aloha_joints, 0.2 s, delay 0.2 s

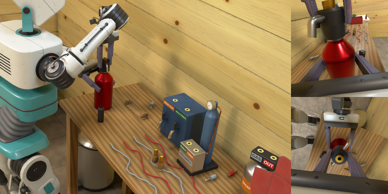R joints 129 7 -125 85 134 -72 147, 466 -28 244, 0 0 -100, 100 0 0, 52. L joints 60 42 -83 96 135 -30 -77, 467 -40 125, 8 -94 -34, -100 -9 0, 93. Torso joints 373. Base. Camera -798 -1426 1131, 65 58 -49, 69 -72 9
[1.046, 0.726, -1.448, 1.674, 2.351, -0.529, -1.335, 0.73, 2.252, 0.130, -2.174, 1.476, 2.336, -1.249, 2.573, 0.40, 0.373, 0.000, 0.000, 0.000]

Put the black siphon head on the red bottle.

[1.046, 0.726, -1.449, 1.677, 2.349, -0.523, -1.334, 0.59, 2.273, 0.116, -2.202, 1.477, 2.367, -1.232, 2.779, 0.29, 0.373, 0.000, 0.000, 0.000]
